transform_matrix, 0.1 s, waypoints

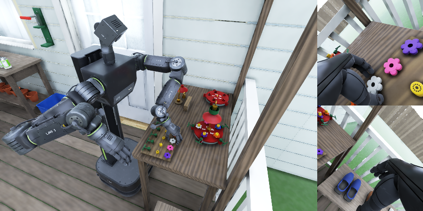R 402 -380 248, 0 0 -100, 99 17 0, 81, tips 13 -10 103, 18 89 104, 3 90 105, -11 90 102, -24 88 86. L 484 -50 25, 3 0 -100, -100 -2 -3, 44, tips 13 -11 104, 20 -67 106, 5 -68 105, -8 -34 56, -18 -33 50. Base. Camera 711 -630 774, -38 68 -62, 88 48 0
right matrix: -0.172 0.985 -0.005 0.402 0.985 0.172 0.001 -0.380 0.001 -0.005 -1.000 0.248; gripper: 0.081; thumb: 0.013 -0.010 0.103; index: 0.018 0.089 0.104; middle: 0.003 0.090 0.105; ring: -0.011 0.090 0.102; little: -0.024 0.088 0.086
left matrix: 0.023 -0.999 0.026 0.484 -1.000 -0.023 0.003 -0.050 -0.003 -0.026 -1.000 0.025; gripper: 0.044; thumb: 0.013 -0.011 0.104; index: 0.020 -0.067 0.106; middle: 0.005 -0.068 0.105; ring: -0.008 -0.034 0.056; little: -0.018 -0.033 0.050
base: 0.000 0.000 0.000

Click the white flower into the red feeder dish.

right matrix: -0.172 0.985 -0.004 0.402 0.985 0.172 0.001 -0.381 0.001 -0.004 -1.000 0.248
left matrix: 0.014 -1.000 0.028 0.484 -1.000 -0.014 0.002 -0.050 -0.002 -0.028 -1.000 0.018; index: 0.020 -0.068 0.106; middle: 0.005 -0.068 0.106; little: -0.017 -0.033 0.050
base: 0.001 -0.001 0.001
